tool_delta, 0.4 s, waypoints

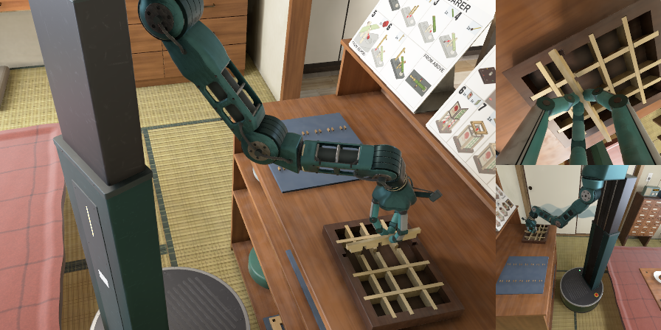R 381 887 818, 8 98 -17, -68 -7 -73, 3, tips 0 -6 152, 14 8 152, -6 3 151. Base. Camera 1724, 3 64 77, 100 -4 0

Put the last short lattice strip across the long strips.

R502502510501497509520t500523485i471483478m527485476 B500500500
